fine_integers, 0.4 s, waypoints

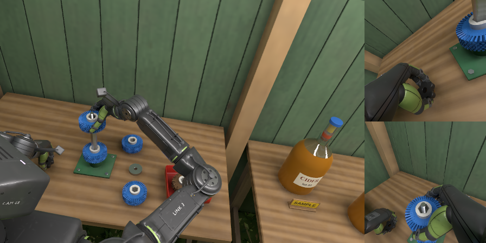R 520 3 1004, -18 59 -78, 95 30 1, 81, tips 13 1 125, 21 97 126, 4 97 125, -12 93 122, -27 93 108. L 453 167 805, 0 0 -100, -98 -22 0, 24, tips 14 -27 124, 26 -66 126, 4 -66 125, -10 -43 56, -22 -42 51. Base. Camera -165 -291 1674, 75 -1 -66, 12 -98 15
52037,312,100438,-15033,-20613,-5318,8069,1347,127,12490,2063,9662,12571,368,9730,12532,-1246,9285,12170,-2730,9347,10762,45331,16659,80487,24526,-19625,-38,2403,1367,-2700,12406,2594,-6601,12592,408,-6605,12506,-1033,-4300,5552,-2196,-4206,5061,0,0,0

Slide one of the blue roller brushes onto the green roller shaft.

52090,250,92634,-15048,-20610,-5317,6587,1530,4823,11788,1986,6951,12578,394,8172,12445,-1209,8524,12186,-2727,9355,10792,45332,16673,80517,24533,-19631,-48,921,1414,-4893,11710,2120,-5353,12212,586,-4994,11805,-1053,-4332,5535,-2124,-4122,5123,-9,-5,-2
